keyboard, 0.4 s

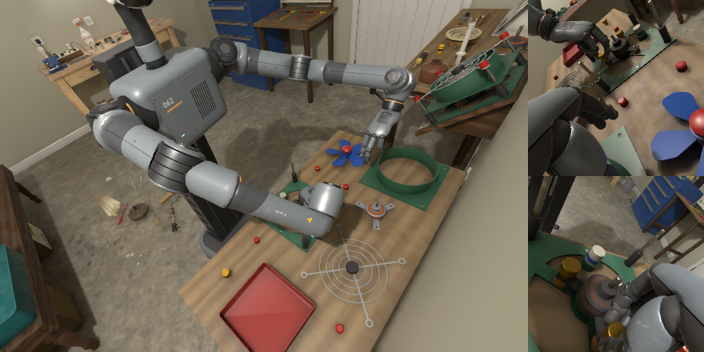R 19 681 456, 1 100 0, -21 0 98, 15, tips 18 31 123, 25 62 124, 6 64 124, -14 43 56. L 273 637 672, 1 100 0, 68 0 73, 96, tips 17 13 122, 29 -106 123, 6 -107 125, -13 -40 67. Base. Camera 731, -15 72 68, 98 20 0

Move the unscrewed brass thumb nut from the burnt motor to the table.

R> d1 r4 s1 q22 x15 thumb 1 4 -2 index 0 -2 0 middle 0 -2 -1
